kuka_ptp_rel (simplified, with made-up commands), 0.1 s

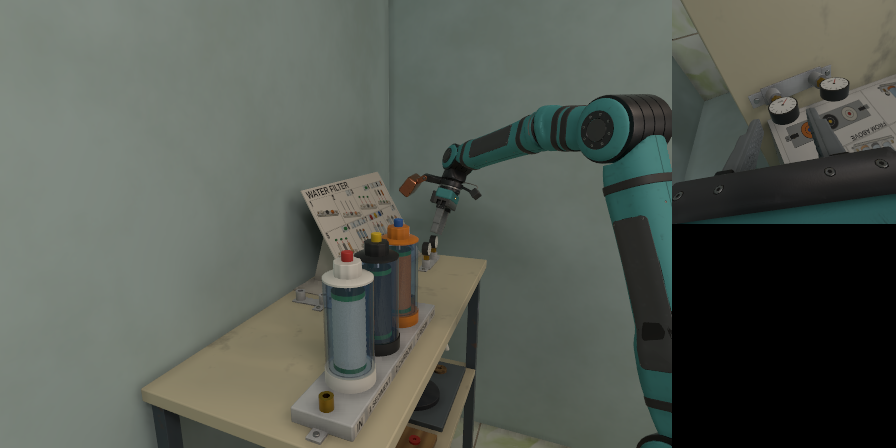R joints 34 16 88 22 82 -50, 719 -340 94, 13 36 -92, -22 92 33, 53. Camera 119 827 421, 64 -74 -23, -76 -65 -3

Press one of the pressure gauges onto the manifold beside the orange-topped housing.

PTP_REL {A1 -0.21, A2 0.00, A3 0.89, A4 0.09, A5 -0.90, A6 -0.16}
